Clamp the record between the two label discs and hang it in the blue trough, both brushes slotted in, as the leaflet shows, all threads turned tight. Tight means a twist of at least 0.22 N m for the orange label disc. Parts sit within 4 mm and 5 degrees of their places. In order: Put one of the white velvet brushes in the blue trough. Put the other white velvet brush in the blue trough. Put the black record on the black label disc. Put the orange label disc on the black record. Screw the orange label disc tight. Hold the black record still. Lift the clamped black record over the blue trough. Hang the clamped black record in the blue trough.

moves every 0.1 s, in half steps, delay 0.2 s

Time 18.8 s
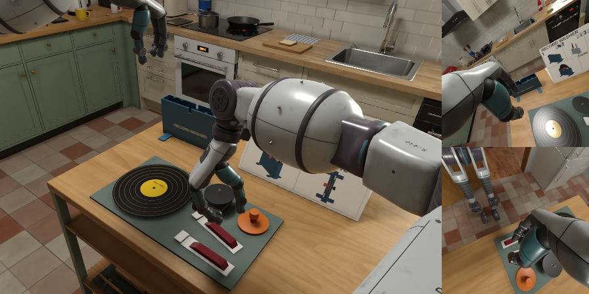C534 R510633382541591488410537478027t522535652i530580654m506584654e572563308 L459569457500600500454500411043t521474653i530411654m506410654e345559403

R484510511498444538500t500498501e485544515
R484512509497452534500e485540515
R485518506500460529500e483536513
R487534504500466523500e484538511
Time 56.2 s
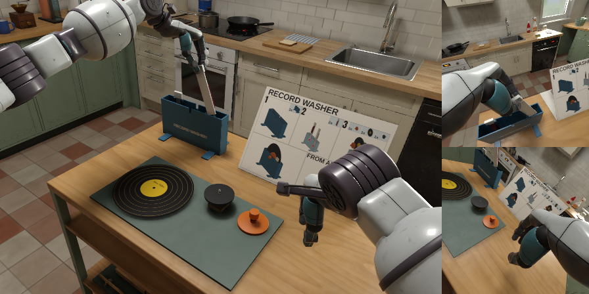C534 R553627366500600500521500598035t521530653i530586655m506586655e595595237 L487597514534591477441502420004t521457653i529431654m506432654e390573414

L522492483514500521500
L538490472518500528500
L550492465522498531500
L553498466522496531500
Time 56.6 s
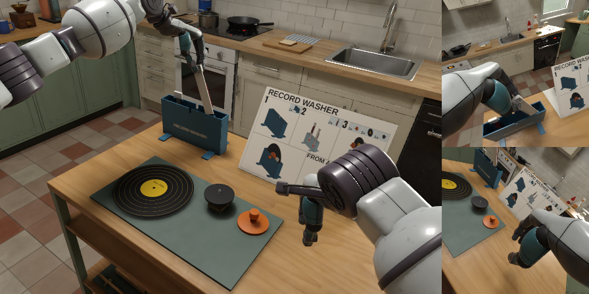C534 R553627366500600500521500598035t521530653i530586655m506586655e595595237 L489597513525595484440502420004t521457653i529431654m506432654e390570414

L544506473517498524500
L533510484511498516500e519486501
L515510494505498509500
hold
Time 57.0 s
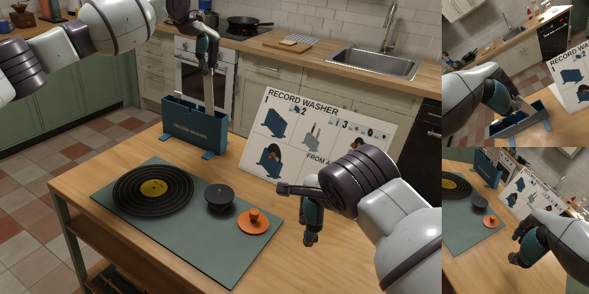C534 R553627366500600500521500598035t521530653i530586655m506586655e595595237 L498597507507600497442502419004t521457653i529431654m506432654e394567415

hold
hold
hold
hold
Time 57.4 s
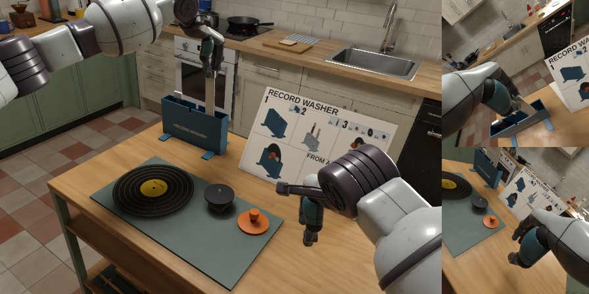C534 R553627366500600500521500598035t521530653i530586655m506586655e595595237 L499598506504600498442501418004t521457653i529431654m506432654e394567415

L502524499500502500500
L503548497
L503572497
L504576499
L502578499
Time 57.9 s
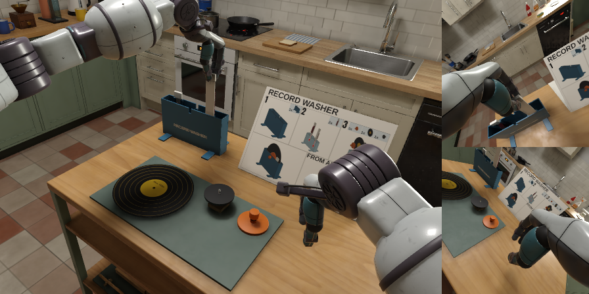C534 R553628366500600500521500598035t521530653i530586655m506586655e595595237 L499604506504600498441501419004t521457653i529431654m506432654e394571414

L500578500t501485495i500511496m500505498
L500568500e495524497
L500558500
L500542500
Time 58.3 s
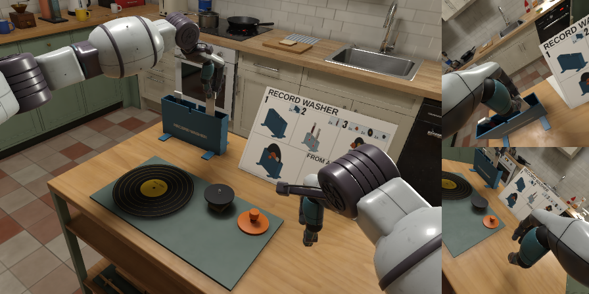C534 R553627366500600500521500598035t521530653i530586655m506586655e595595237 L499620506504600498441501419004t521457653i530431654m506432654e393578414

L500534500
L500524500
L500522500
L502516499
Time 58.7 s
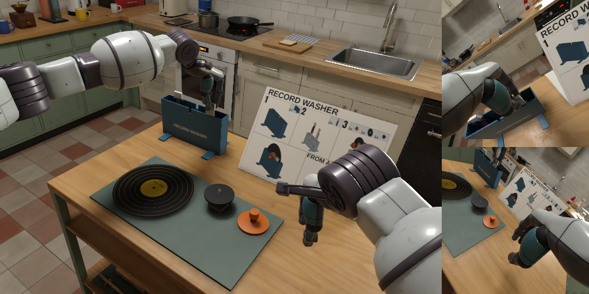C534 R553627366500600500521500598035t521530653i530586655m506586655e595595237 L499629506504600498442501419004t521457653i530432654m506432654e393581413

hold
hold
Rt500499501i500501500m500502500 Lt501488496i500508497m500504498
Rt500495501i500505500m500505500 Lt500496499i500503499m500501499
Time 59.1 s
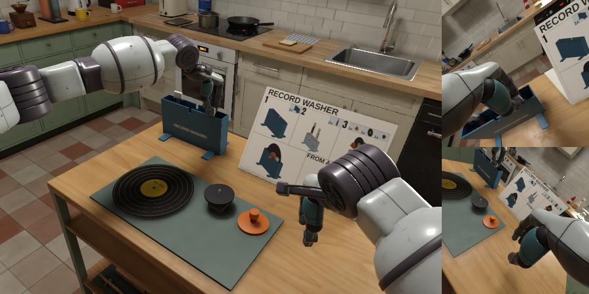C534 R553627366500600500521500598035t521530653i530586655m506586655e595595237 L499631506504600498442501419004t521457653i530432654m506432654e393582413

Rt500495500m500505500 Lt500501500i500499500m500499500
L500498500
Li500499500m500499500
Lt500501500i500499500m500499500
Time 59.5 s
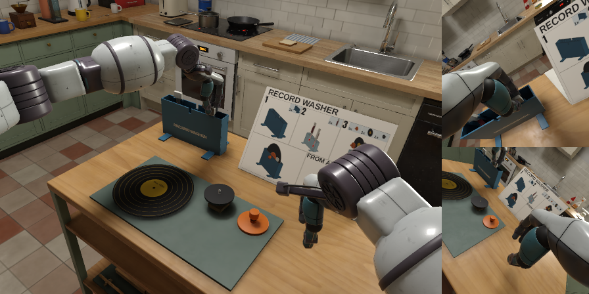C534 R553627366500600500521500598045t521525653i530591655m505591655e595595237 L500631506504600498441501419008t521459653i530430655m506430654e393582413

Lt500503500i500497500m500497500
Lt500507500i500492500m500492500
Lt501510500i500488500m500488500
Lt501511500i500487500m500487500
Lt500511500i500488500m500487500
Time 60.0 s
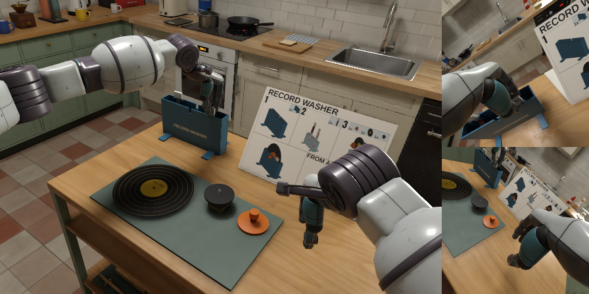C534 R553627366500600500521500598046t521525653i530591655m505591655e595595237 L500631506504600498441501419018t521464653i530425655m506425654e393582413

Lt500511500i500489500m500488500
Li500492500
Lt500504500
Lt500500501
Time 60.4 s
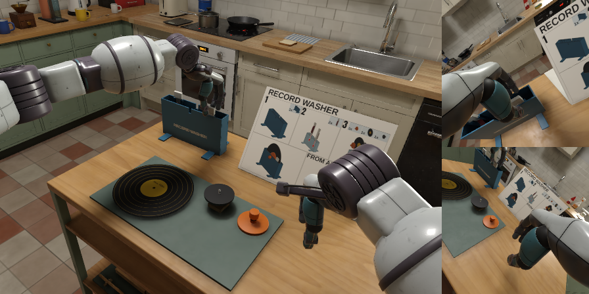C534 R553627366500600500521500598046t521525653i530591655m505591655e595595237 L500631506504600498441501419048t521477653i530409655m506408654e393582413

Lt500499500m500499500
Lt500499500
hold
L500496500
L500474500
L499450498502502501500
L491434490504508505500
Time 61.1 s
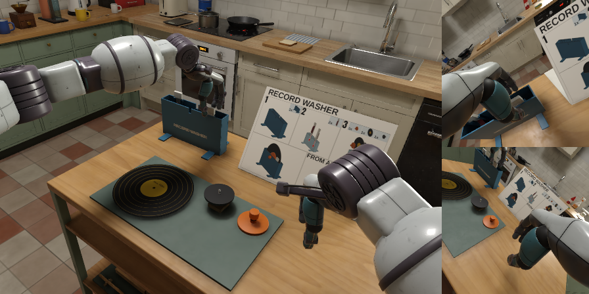C534 R553627366500600500521500598046t521525653i530591655m505591655e595595237 L499631506504600498441501419052t521478653i530406655m506406654e393581413

R497500503 L477440478505516511500
R485504519502498499500 L458464464511530518500e448476500
R468506540 L444494452515542525500e428484496
R450510564504496499500t501500500 L428518440520552532500e414494492
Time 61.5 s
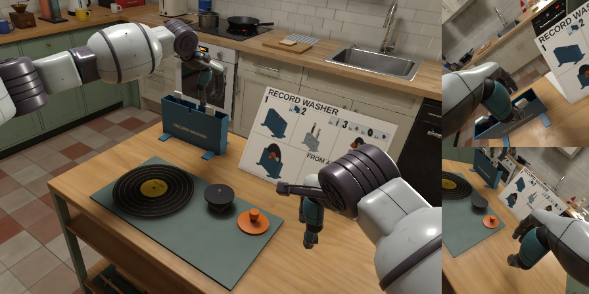C534 R553627367500600501521500598046t521525653i530591655m505591655e595595238 L497618503499600502435501424052t521478653i530406655m506406654e387576414

R438510582504494499500 L422524433521560536500e406496485
R432510595506492498500 L416524426524566539500e403492480
R426514598506492498500 L413522423524570541500e402490476
R424514599508492500500 L410522420525574543500e402488472
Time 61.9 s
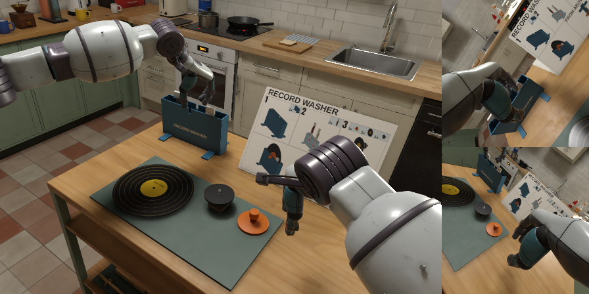C534 R542629381500600503517497598046t521524653i530591655m505591655e591600256 L481621491481596523412493454052t521478653i530406655m506406654e368574411

R424516599508492500500 L411520422523576543500e406488469
R425512601508492498500 L416516424522576541500e411484465
R425514601508492498500 L421516427524576539500
R425514601508494500500 L425514428524576539500
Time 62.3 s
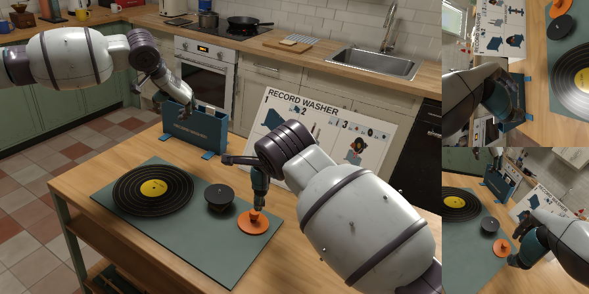C534 R527632402500600507511493599046t521524653i530591655m505591655e582604278 L463624477474581553405470500052t521478653i530406655m506406654e347572404

R425516599508494500500e441512590 L429514427524576539500
R425514599508492500500e440504588 L433510426524578539500
R427512600508492498500e435502585 L437510425524578539500
R427516600508492500500e428506581 L440510424525578536500
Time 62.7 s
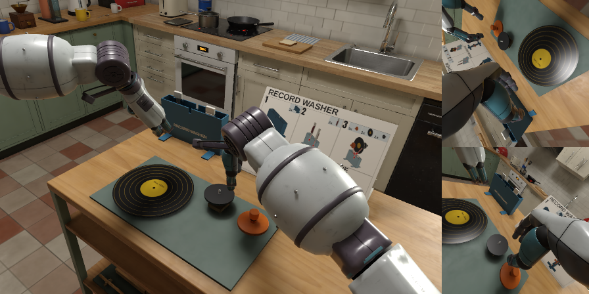C534 R511635423500599511506489599046t521524653i530591655m505591655e570606297 L449626463491563577428442538052t521478653i530406655m506406654e330569395

R425514601508492500500e425502578 L446510420525578535500
R425514601510494499500e422498577 L447510417525580535500
R425514601510494499500 L451512416522578533500
R427514600508492500500 L457510417522574531500
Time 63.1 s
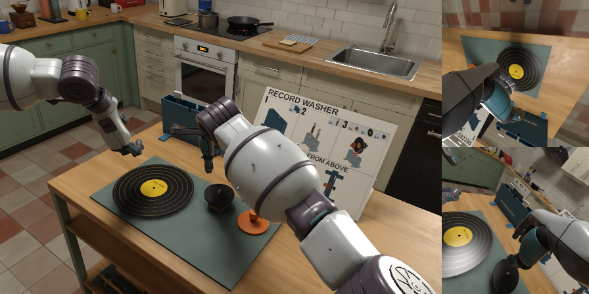C534 R496638444499599514500486599046t521524653i530591655m505591655e554605314 L438626447524548584473420553052t521478653i530406655m506406654e314565383

R427514600508492500500e410484570 L463510421520568527500
R426524598508494500500e419452571 L469514428517560524500
R432538590508494498500e428428569 L471526437514552521500
R458560564508496498500e444452545 L481560456510538514500
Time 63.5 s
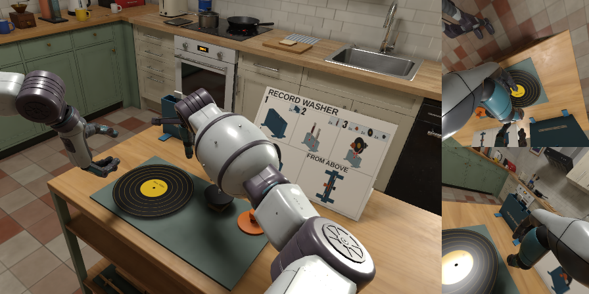C534 R480641464498598518495482598046t521524653i530591655m505591655e536600330 L431628430555544571517411542052t521478653i530406655m506406654e302562370

R483578534e461502517 L488596474507524508500
R499578511e477530500 L497612488
R505562503e488532495 L501606496
R504532501e494516495 L500584500500500500500
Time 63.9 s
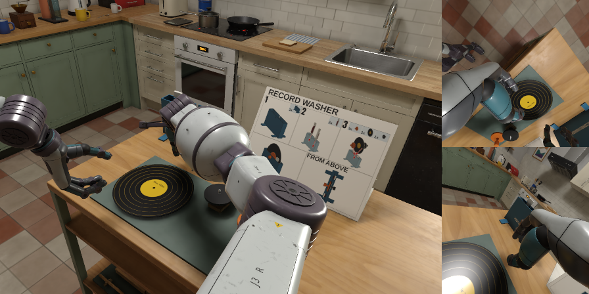C534 R472654476499598521492479597046t522525653i530591655m505591655e526597336 L428643421567545559534411529052t521478653i530406655m506406654e301562368

L498564499
L498532499
L499512498
hold
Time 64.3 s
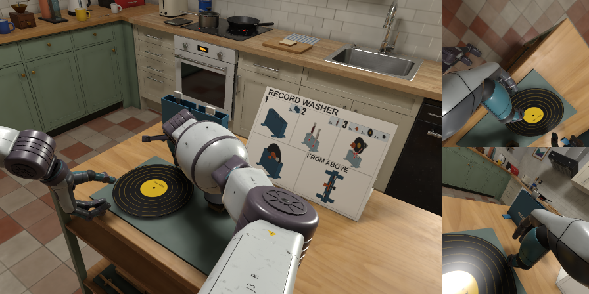C534 R472660476499598522493478597046t522525653i530591655m505591655e525599336 L428659421567544559534410528052t521478653i530406655m506406654e304565372

hold
hold
hold
R499502498
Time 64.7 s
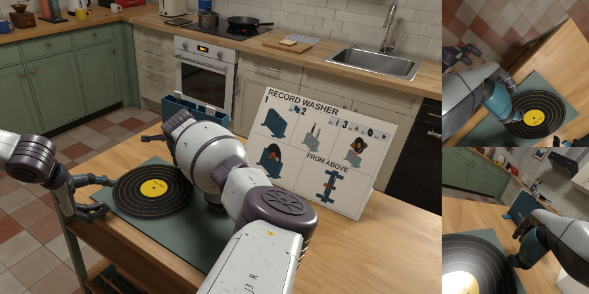C534 R472660476499598522493478597046t522525653i530591655m505591655e525599336 L428660421567545559534411529052t521478653i530406655m506406654e304565372

R501506498
R503510497
R503512497 L500500500
R503512497498500501500
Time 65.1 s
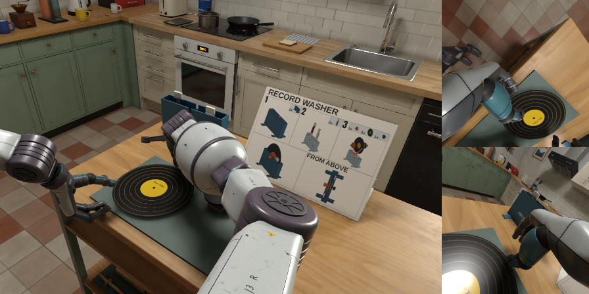C534 R473661476499598522493478597046t522525653i530591655m505591655e525600335 L428659421567545559534411529052t521478653i530406655m506406654e304565372

R503510497
R502508499
R501510498
R501512498
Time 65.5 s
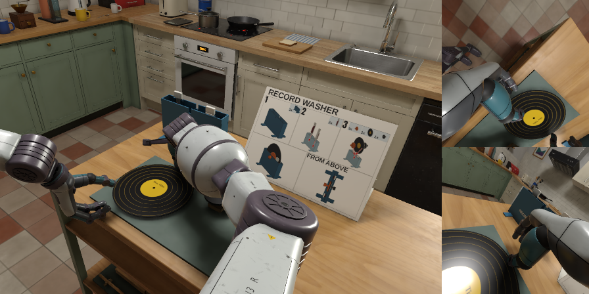C534 R473663475499598521493479597046t522525653i530591655m505591655e525601335 L428659421567545559534411529052t521478653i530406655m506406654e304565372

R502512499
R500512500
R500514500
R500514500
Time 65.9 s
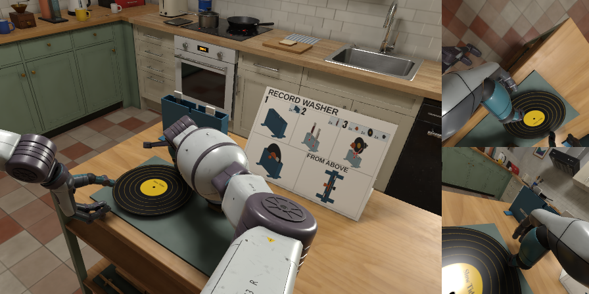C534 R473665475499598521493479598046t522525653i530591655m505591655e525602335 L428659421567545559534411529052t521478653i530406655m506406654e304565372

R500500500
R501500502
hold
Rt499499501
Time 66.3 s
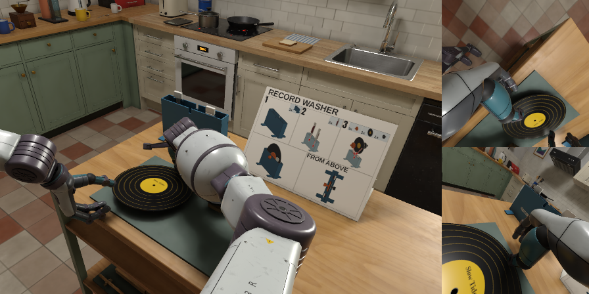C534 R473666475499598521493479598045t522525653i530591655m505591655e525602335 L428660421567545559534411529052t521478653i530406655m506406654e304565372

hold
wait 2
R500504500t500498500
R500506500
hold
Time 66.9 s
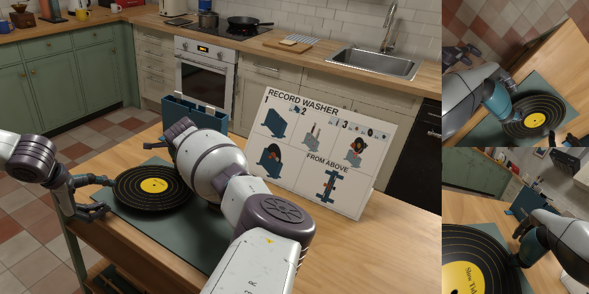C534 R473666475499598521493479598045t521526654i530591655m505591655e525602335 L428659421567545559534411529052t521478653i530406655m506406654e304565372

Rt500498500
R501506502
Rt500497500
L502500501
L515498508
Rt500497500 L528498517498498501500
L538498522498496501500
L536498523498496501500
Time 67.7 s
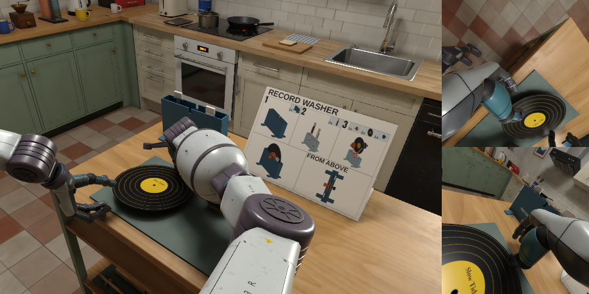C534 R473666475499598521493479598045t521525653i530591655m505591655e524602335 L429659422567545559534411529052t521478653i530406655m506406654e306567375

Rt500497500 L534498524
L531498527
L529494527
L524492524
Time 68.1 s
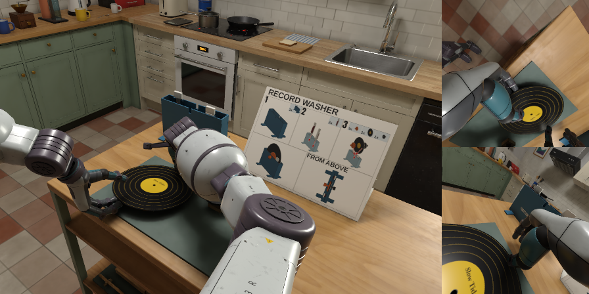C534 R473666475499598521493479598045t521525653i530591655m505591655e524602335 L437659426566546560534411531052t521478653i530406655m506405654e312570380

Rt500497501 L515494515
hold
hold
Lm500501500
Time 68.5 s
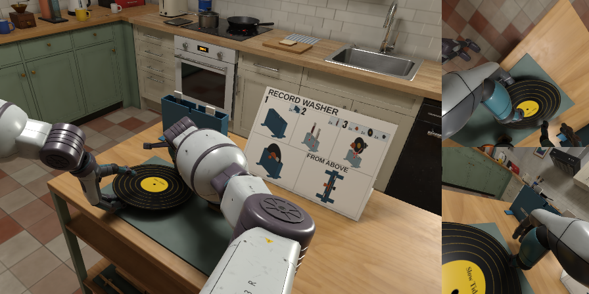C534 R473666475499598521493479598045t521525653i530591655m505591655e524602335 L441658430566546560534411531052t521478653i530405655m506405654e315571383

Rt500496501 Lt501491500i500499500m500506500
Lt501485501m500510500
Lt504472495i500501500m500501500
Lt505468490i500501500m500497500
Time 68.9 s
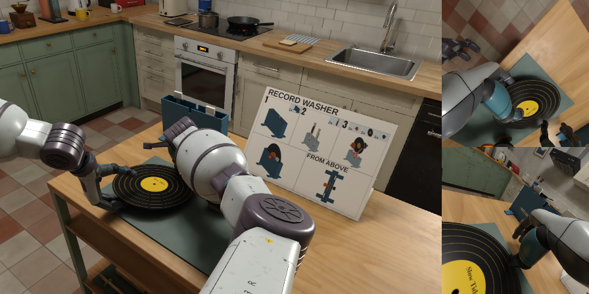C534 R473666475499598521493479598045t521525653i530591655m505591655e524602335 L441658430566546560534411530043t522471653i530405655m506409655e315571383

Rt500496500 Lt505469487m500499499
Lt506471484m500504499
Rt500496500 Lt505475483m500508498
Lt505479484m500509498
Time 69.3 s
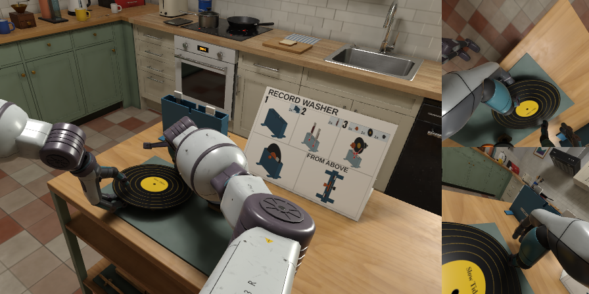C534 R473666475499598521493479598045t521525653i530591655m505591655e524602335 L441658430566545560534411530005t528433640i530406655m506408655e315571383

Lt504483487m500509499
Lt502487491
Lm501511498
Li499502500m501514496
